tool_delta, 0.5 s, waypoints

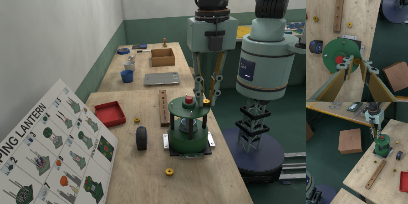R 150 344 617, 0 100 0, 100 0 3, 24. Base. Camera 525, -3 49 87, 100 6 0

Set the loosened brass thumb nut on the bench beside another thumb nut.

R500500500500500404498
